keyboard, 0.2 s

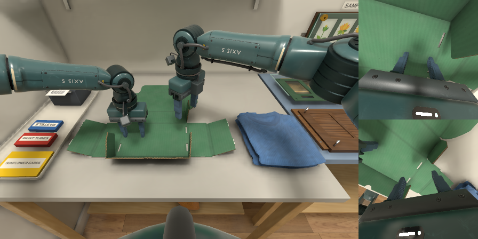R 22 329 420, -1 100 2, 65 -1 76, 68. L -158 419 395, 0 100 0, -100 0 0, 50. Base. Head 0 42. Camera 433, 0 67 74, 100 0 0

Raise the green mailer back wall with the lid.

R> d6 r5 w24 i1 q16 z35
